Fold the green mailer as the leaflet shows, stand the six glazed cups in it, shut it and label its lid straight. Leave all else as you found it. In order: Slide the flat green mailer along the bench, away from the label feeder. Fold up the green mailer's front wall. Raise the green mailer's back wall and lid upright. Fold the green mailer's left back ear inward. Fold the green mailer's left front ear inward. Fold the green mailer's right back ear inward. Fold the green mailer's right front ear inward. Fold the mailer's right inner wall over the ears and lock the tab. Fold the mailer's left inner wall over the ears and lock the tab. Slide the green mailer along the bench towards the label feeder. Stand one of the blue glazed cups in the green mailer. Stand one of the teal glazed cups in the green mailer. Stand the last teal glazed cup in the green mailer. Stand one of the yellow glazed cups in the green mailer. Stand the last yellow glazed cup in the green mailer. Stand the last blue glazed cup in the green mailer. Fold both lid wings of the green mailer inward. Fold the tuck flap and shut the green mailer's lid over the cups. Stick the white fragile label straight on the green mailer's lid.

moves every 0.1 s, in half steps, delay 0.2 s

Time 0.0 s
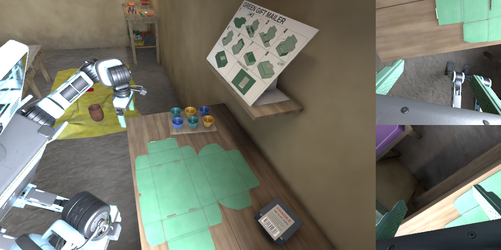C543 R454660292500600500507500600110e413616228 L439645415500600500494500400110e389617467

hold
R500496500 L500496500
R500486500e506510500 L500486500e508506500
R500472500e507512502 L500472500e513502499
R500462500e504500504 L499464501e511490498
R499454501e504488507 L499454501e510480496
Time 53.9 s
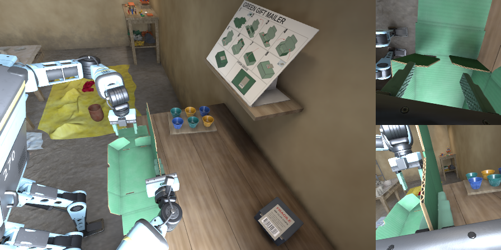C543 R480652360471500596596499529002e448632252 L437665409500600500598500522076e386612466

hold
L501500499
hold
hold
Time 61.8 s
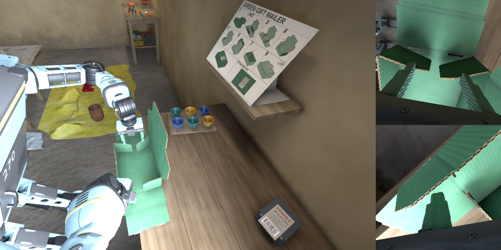C543 R458686332523594524506474596000e457596253 L445675404502600500596498530075e391617461

R442502447483482496500e478520461
R440502484483484493500
R450504516485486492500
R468506548483490493500
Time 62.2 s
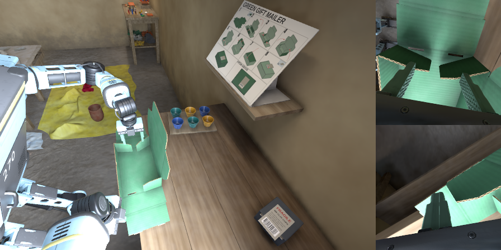C543 R451686315520596518493483598000e449600237 L445675404502600500596498530075e391617461

R482506564485492495500
R493504546
R499502517497498500500
hold
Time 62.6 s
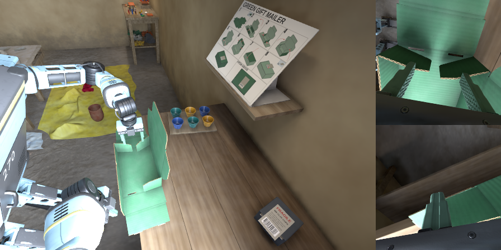C543 R443687323523597509484495598000e456603253 L445675404502600500596498530075e391617461

hold
R528500513508492506500
R555500526514484512500
R565498530515480516500
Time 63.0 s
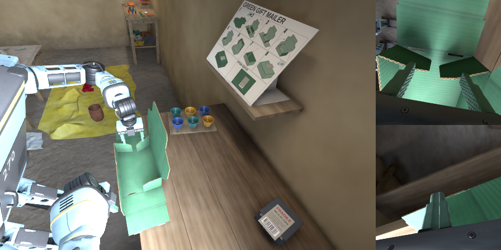C543 R443687325523597508483496598000e457603256 L445675404502600500596498530075e391617461

R559498536513480518500e499480493
R544498549507484520500e510484526
R525498564500486524500e518494556
R505498568494488527500e520500576 L491522502
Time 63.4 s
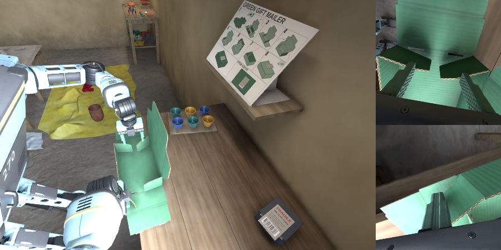C543 R453687330513597519472485595000e456600252 L445675404502600500595498530075e391617461

R488500567489492526500
R469500558484496525500
R451502547482498519500
R439502536481498512500
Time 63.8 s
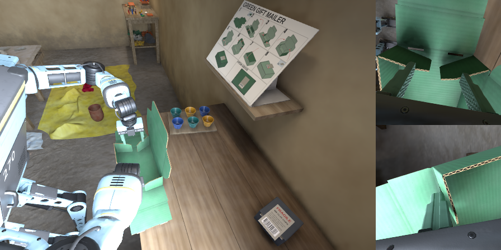C543 R457687343493598518467481592000e460599267 L445675404502600500595498530075e391617461

R436502525483498508500
R460502512488498505500
R488498505
R517484504504500499500
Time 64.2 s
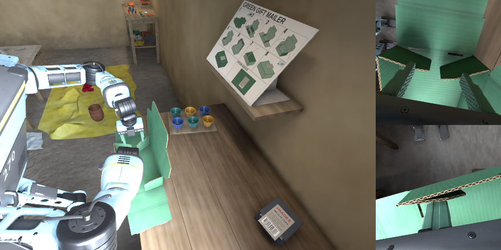C543 R445687353480598503467490594000e461601282 L445675404502600500596498529075e391617461

R537468505509500495500e501476480
R545462505510502493500e501472477
R544458504509502492500
R526450487512500484500
